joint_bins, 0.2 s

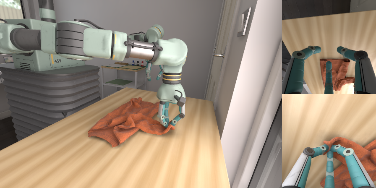R joints 91 6 -99 44 -115 98 9, 662 -78 793, 5 0 -100, -100 1 -5, 3, tips 0 -9 147, 6 7 146, -6 8 146. L joints 97 48 -88 104 -123 118 42, 488 251 879, 0 0 -100, 91 41 0, 50, tips 0 33 147, 29 -16 147, -28 -17 147. Torso joints 226. Base. Camera 725 -540 1050, -34 89 -32, 93 37 5

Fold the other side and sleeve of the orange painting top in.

135 137 129 154 125 126 137 0 128 128 128 128 128 128 128 128 128 128 128 128 128 128 128 128 89 128 128 128 128 128 128 128 128 128 128 128 128 128
